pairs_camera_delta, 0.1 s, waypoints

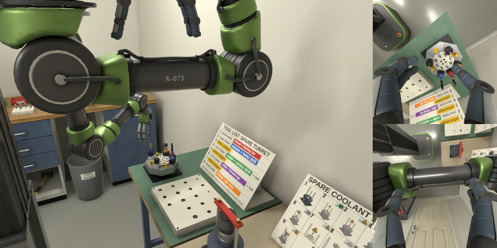R -52 -174 465, 0 92 39, 90 -17 41, 126, tips 0 -75 146, 12 74 147, -12 74 147. L -216 63 1364, 0 92 39, 23 -38 89, 67, tips 0 43 146, 12 -41 147, -12 -41 147. Base. Camera 1639, 0 -92 -39

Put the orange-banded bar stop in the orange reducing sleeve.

R: position x=+0 y=+0 z=+0 rotation rx=+0.1 ry=+0.0 rz=+0.0 | L: position x=-10 y=+5 z=-8 rotation rx=-0.3 ry=-0.1 rz=+0.2 grip=+43 thumb thumb_x=+0 thumb_y=+21 thumb_z=+0 index index_x=+0 index_y=-22 index_z=+0 middle middle_x=+0 middle_y=-22 middle_z=-1 | base forward=+0 left=+0 turn_left=+0.1
